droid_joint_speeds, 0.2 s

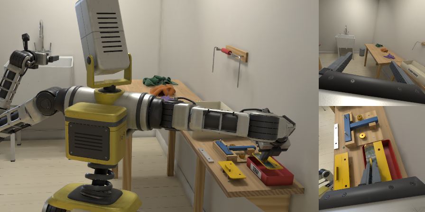R joints 75 112 -90 102 -58 48 -51, 347 -519 898, 54 27 -79, 45 -89 0, 5. L joints 0 57 61 136 -116 75 15, 372 442 1212, 99 10 -7, 10 -99 -6, 110. Torso joints 358. Base. Camera -1228 -519 1495, 93 25 -26, 27 -96 4

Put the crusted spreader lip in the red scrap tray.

[0.01, 0.03, -0.03, -0.05, 0.06, 0.03, -0.10, 1.00, 0.00, 0.00, 0.00, 0.00, 0.00, 0.00, 0.00, 0.00, 0.000, 0.000, 0.000, 0.00]
